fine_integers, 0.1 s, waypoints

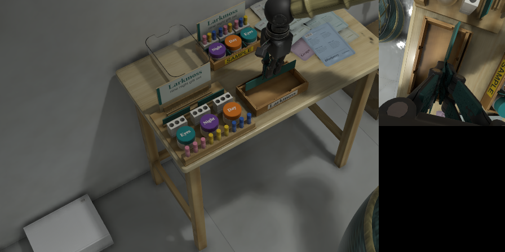R 754 -18 93, -1 5 -100, 98 17 0, 2. Camera -190 521 1324, 56 -16 -81, -36 -93 -6
75382,-1754,9257,-19919,-23719,-510,237

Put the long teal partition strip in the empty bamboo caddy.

75400,-1798,9045,-19936,-23727,-540,0
